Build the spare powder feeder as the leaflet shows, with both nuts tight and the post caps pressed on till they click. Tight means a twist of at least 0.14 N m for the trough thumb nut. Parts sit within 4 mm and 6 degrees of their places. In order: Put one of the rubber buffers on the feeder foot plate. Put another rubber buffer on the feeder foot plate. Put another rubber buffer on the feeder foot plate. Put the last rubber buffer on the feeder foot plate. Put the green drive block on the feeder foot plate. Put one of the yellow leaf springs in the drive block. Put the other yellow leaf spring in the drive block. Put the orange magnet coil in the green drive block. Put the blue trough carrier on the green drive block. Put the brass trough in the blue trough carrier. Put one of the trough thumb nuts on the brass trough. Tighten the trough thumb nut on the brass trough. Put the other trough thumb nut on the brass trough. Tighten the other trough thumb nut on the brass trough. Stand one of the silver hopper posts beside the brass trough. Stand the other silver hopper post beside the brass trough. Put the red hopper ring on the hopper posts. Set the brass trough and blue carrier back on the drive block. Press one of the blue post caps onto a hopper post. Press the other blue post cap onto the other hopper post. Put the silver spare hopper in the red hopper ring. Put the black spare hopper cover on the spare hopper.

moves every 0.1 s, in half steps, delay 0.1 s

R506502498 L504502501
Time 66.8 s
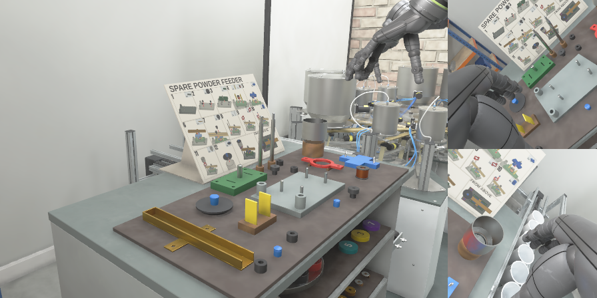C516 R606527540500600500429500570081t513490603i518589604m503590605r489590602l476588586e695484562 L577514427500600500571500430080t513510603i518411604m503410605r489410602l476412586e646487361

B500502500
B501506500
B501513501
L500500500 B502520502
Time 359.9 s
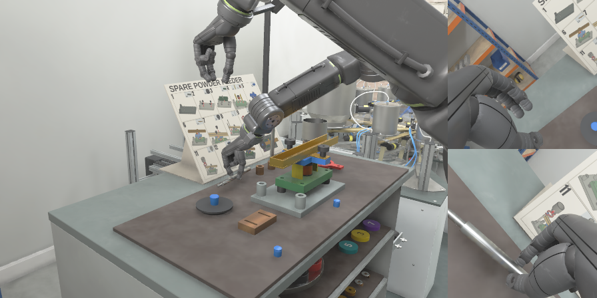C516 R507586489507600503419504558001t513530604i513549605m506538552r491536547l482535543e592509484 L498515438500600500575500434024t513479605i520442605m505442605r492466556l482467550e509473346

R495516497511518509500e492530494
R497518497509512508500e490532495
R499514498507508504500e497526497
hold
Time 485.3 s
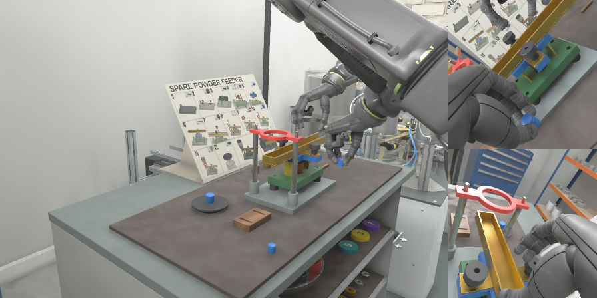C516 R555550482488595472404481478041t513513604i520566606m505566606r492534555l482533550e655523502 L564560445496600504565506424006t512470604i520451605m504452606r491464547l482465543e526476394

R501498475517456501500
R501498475518456503500
R501498475520454503500e466496504
R501496475520454503500 Lt501488496m500505498
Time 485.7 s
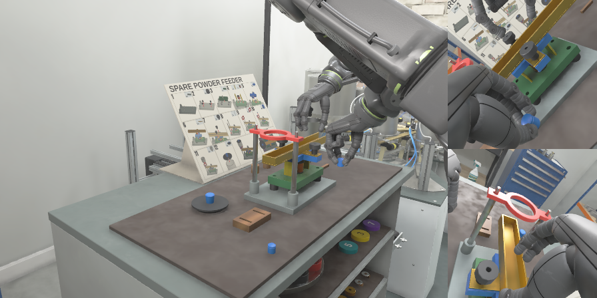C516 R556550479493597479413483453041t513513604i520566606m505566606r492534555l482533550e650523503 L564560445496600504565506424006t512470604i520451605m504452606r491464547l482465543e526476394

R503496474520454503500
R503498474517456501500
R503500476517456501500
R502504477517458501500
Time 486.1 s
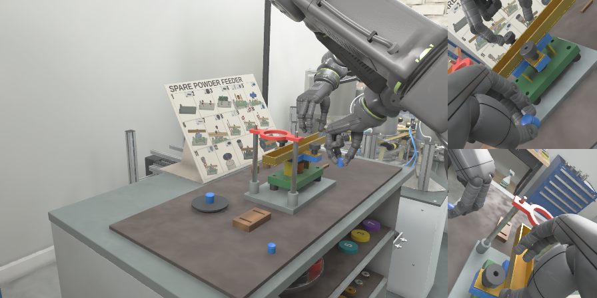C516 R556550475496599488429488431041t513513604i520566606m505566606r492534555l482533550e644523503 L564560445496600504565506424006t512470604i520451605m504452606r491464547l482465543e526476394

R501514481513468502500
R502522485509478502500
R502520491504488501500
hold
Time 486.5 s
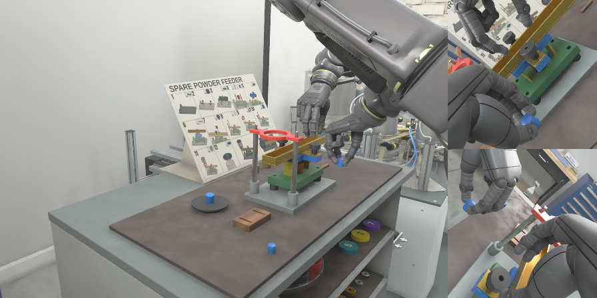C516 R556552473496600494441493419041t513513604i520566606m505566606r492534555l482533550e641523503 L564560445496600504565506424006t512470604i520451605m504452606r491464547l482465543e526476394

R501502496
hold
hold
R501512498t500502500i500498500m500498499
R502524499t501511499i499494499m500494498r500500499l500500499
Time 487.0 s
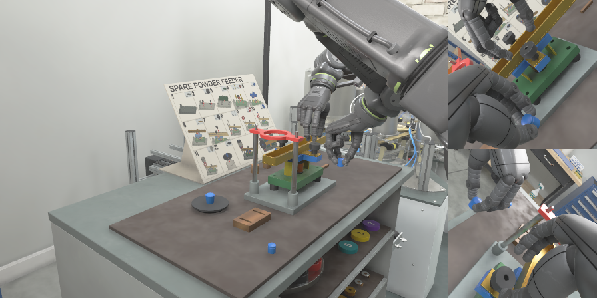C516 R556553473496600495444493418041t513513604i520566606m505566606r492534555l482533550e641524503 L564560445496600504565506424006t512470604i520451605m504452606r491464547l482465543e526476394

R502532501t500503500i500498499m500498499r500500501l500500501
R502528499t500511499i499494499m500494499r500500499l500500499
R501520498t499496501i500502501m500502501r500500501l500500501
Ri500502501
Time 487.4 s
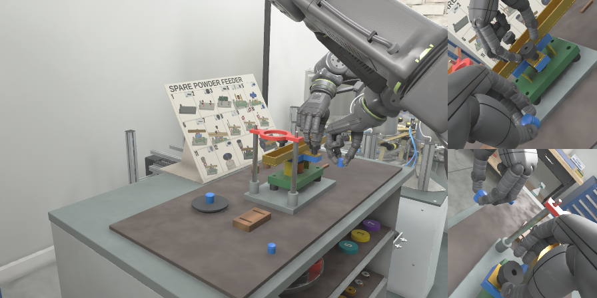C516 R557558473496600494444493418027t513521604i519560605m505560604r492534555l482533549e642526503 L564560445496600504565506424006t512470604i520451605m504452606r491464547l482465543e526476394

hold
hold
R501498498
hold
hold
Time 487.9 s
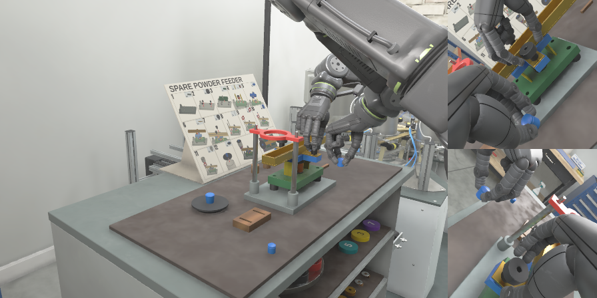C516 R557559473496600494443493418036t512515605i520563606m505564605r492534556l482533550e642526503 L564560445496600504565506424006t512470604i520451605m504452606r491464547l482465543e526476394

hold
R501498498
Lt502489496i498509496m500505497
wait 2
R499498498
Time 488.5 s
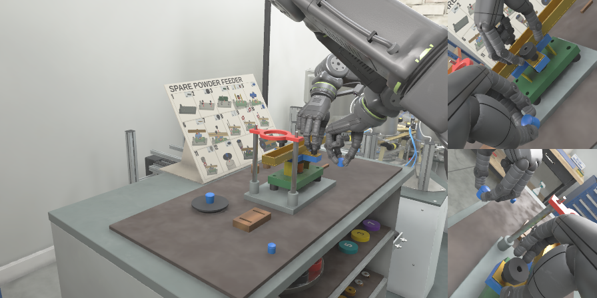C516 R557559473496600494444493418036t512515605i520563606m505564605r492534556l482533550e642526503 L564560445496600504565506424006t512471604i520452605m504453605r491464547l482465543e526476394

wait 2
R499500496t500507500i500494500m500494500
R497502497t500511500i500489500m500489500
Rt501508498i500496499m500497499r500500499l501500499
Rt502517495i499492497m500493497r500500497l501500498
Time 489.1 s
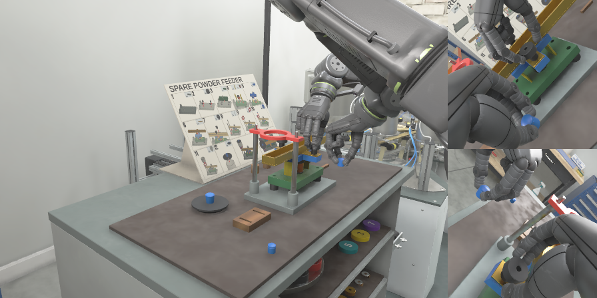C516 R556559473496600494443493418023t512521605i520557606m505557606r492534556l482533550e642526503 L564560445496600504565506424006t512471604i520452605m504453605r491464547l482465543e526476394

Rt503526490i498488496m500490495
Rt503526490i498486496m500488495l500500498 Lt502487496i498508497m500503499
Ri498485496m499488496r500500498l500500498
Rt504525490i498484495m499487495r500500498
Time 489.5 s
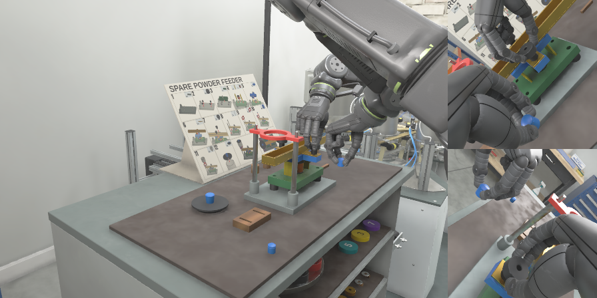C516 R556559474496600494444493418019t512525604i520557605m506557604r492534553l482533548e642526503 L564560445496600504565506424006t512471604i520452605m504453605r491464547l482465543e526476394

Rr500500498l501500498
Rt504526489m500488495r500500498
hold
Ri498485495r500500498l500500498
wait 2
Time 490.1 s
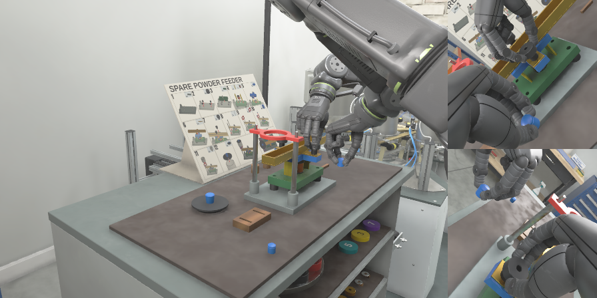C516 R556559473496600495444493418019t512525604i519556605m505556604r492534549l482533544e641526503 L564560445496600504565506424006t512471604i520452605m504452605r491464547l482465543e526476394

R501500496500514500500r500501499l500501499
R501500496500528500500e519492501
R503500497500538500500
R501498498500542500500r499501499l500501499
R501498498500544500500
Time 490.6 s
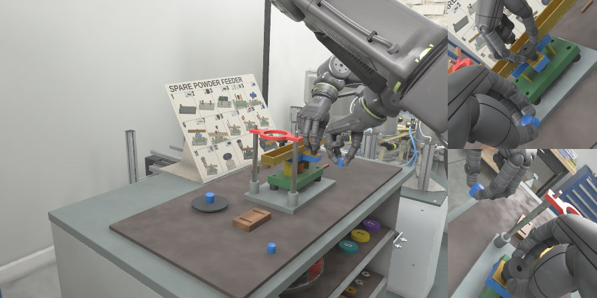C516 R556559473496600495435494425019t510525604i520556605m505556604r492534548l482534543e644526503 L564560445496600504565506424006t512471604i520452605m504452605r491464547l482465543e526476394

R501500498500544500500
R501500498500544500500t510526489r500501499
R501500498500542500500
R499500498500530500500
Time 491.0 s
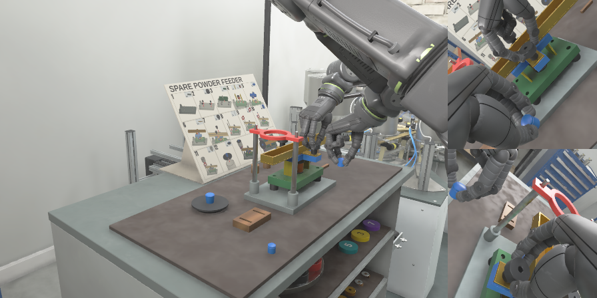C516 R557559473495600496418494443018t506525603i520555605m506557605r491535547l482535543e649524503 L565560445496600504565506424006t512471604i520452605m504452605r491464547l482465543e526476394

Rt514526490i498487496m499486495
hold
Rt514527489i498488496m499485494
hold
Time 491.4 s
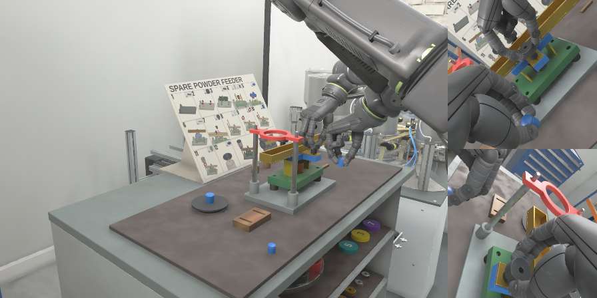C516 R557559473494600497412493453018t509525604i521554605m506557605r492536547l482535543e651524503 L565560445496600504565506424006t512471604i520452605m504452605r491464547l482465543e526476394

R499500498
R499500498500494500500
R499500498500482500500
R499502498500470500500
R498500499502464499500t512527488e478498502
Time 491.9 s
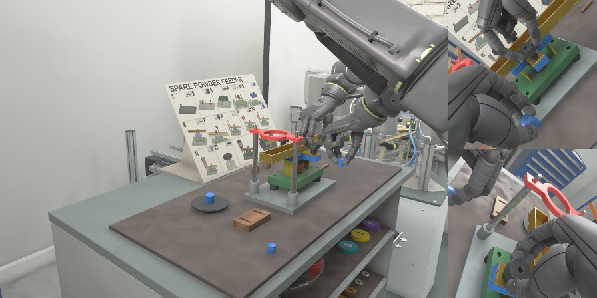C516 R557559473495600496416493447019t511524604i521554605m506557605r492536547l482535543e650524503 L565560445496600504565506424006t512471604i520452605m504452605r491464547l482465543e526476394

R498500499502462499500
R498500499500460500500
R499500496500460500500
R499500496500462500500t506527488m499488495
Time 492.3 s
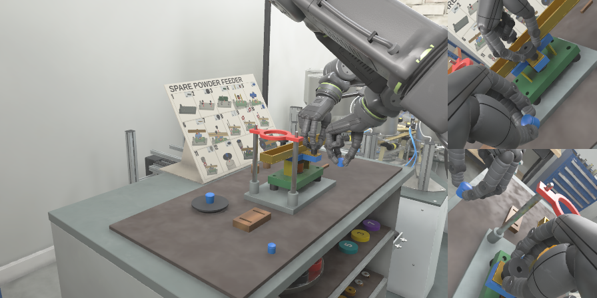C516 R556559473496600495428494431019t516524604i520555605m506556604r492536547l482535543e647524503 L564560445496600504565506424006t512471604i520452605m504452605r491464547l482465543e526476394

R501500496500470500500
R501498496500482500500
Rt502526489i498486495
hold
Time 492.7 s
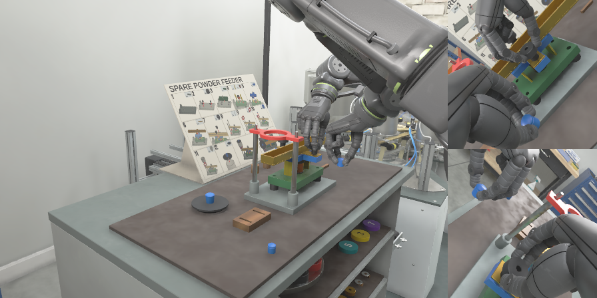C516 R556559473496600495439493421018t518525604i520556605m505555604r492536547l482535543e643525503 L564560445496600504565506424006t512471604i520452605m504452605r491464547l482465543e526476394

Rt500523491i498487496m499491496
Rt499518494i498490497m499493498
R501498498500498500500t499518494
R499500498500492500500t499518494
R499500498500484500500m501493497
R499500498500480500500
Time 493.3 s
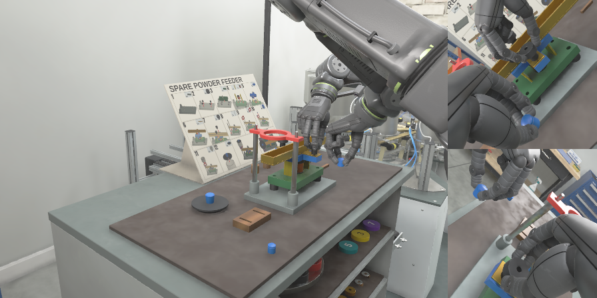C516 R556559473496600495441493420019t517524604i519556605m504555605r492536547l482535543e643525503 L565560445496600504565506424006t512471604i520452605m504452605r491464547l482465543e526476394

R499498496500480500500t498519494 Lm500505498
Rt497522492i499489496m500492497
Rt497524491i499487496m500491497
Rt497527489i499486495m500490496
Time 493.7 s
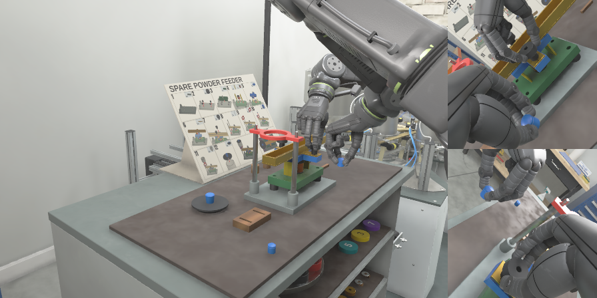C516 R556559473497600494450493414019t517524604i519556605m505555604r492536547l482535543e640526503 L564560445496600504565506424006t512471604i520452605m504453605r491464547l482465543e526476394

hold
Rt496526489
hold
Rt497514496i499493498m500495498
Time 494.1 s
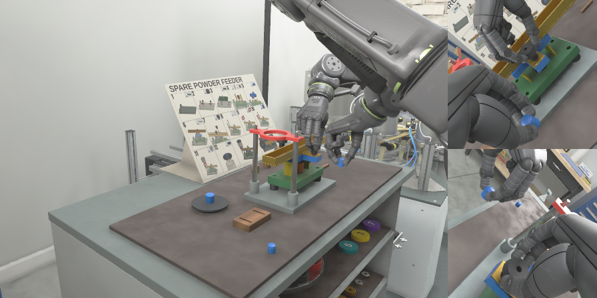C516 R556559473497600494450493414019t517524604i520556605m505555604r492536547l482535543e640526503 L564560445496600504565506424006t512471604i520452605m504453605r491464547l482465543e526476394

Rt501500500i499500500m500499500
Rt500499500i500501500m500501500
Rt500499500i500501500m500502500
Rt499499500i500502500m500502500
Rt499498500i500503500m500503500
Rt497490500i500508500m500508500r500500502l500499503
